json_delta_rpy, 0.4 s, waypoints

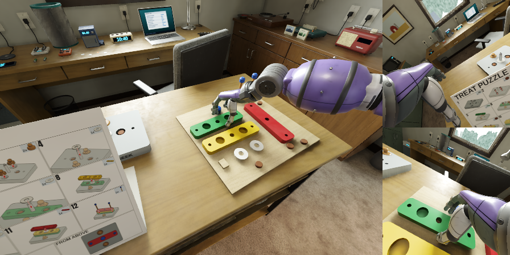R 524 -343 40, -1 21 -98, 100 3 0, 61, tips 15 9 124, 24 85 125, 7 85 125, -10 40 66. L 453 398 348, 0 0 -100, -100 0 0, 96, tips 15 12 123, 21 -106 124, 4 -106 125, -13 -107 122. Base. Head -27 45. Camera 178 -37 440, 62 -32 -71, -46 -89 0

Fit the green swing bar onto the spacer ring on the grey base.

{"right": {"position": {"x": 0.3, "y": 0.3, "z": -17.2}, "rotation": {"roll": -0.1, "pitch": 0.1, "yaw": 0.0}, "grip": 0.64, "thumb": {"thumb_x": 0.1, "thumb_y": -0.3, "thumb_z": 0.0}, "index": {"index_x": 0.0, "index_y": 0.2, "index_z": 0.0}, "middle": {"middle_x": 0.0, "middle_y": 0.2, "middle_z": 0.0}, "ring": {"ring_x": 0.0, "ring_y": 0.2, "ring_z": -0.6}}}
